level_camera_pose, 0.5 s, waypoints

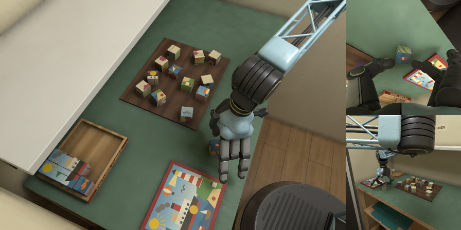R 151 680 333, -14 99 -7, 22 -3 -97, 38, tips 0 -32 158, 30 112 166, 0 29 160, -30 117 164. Camera 738, 1 84 54, 100 -1 0
R538670333486599493522497403038t500500500i500500500m500500500r500500500

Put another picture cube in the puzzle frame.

R537669333517597517578498437038t500501500i500512491r500508494
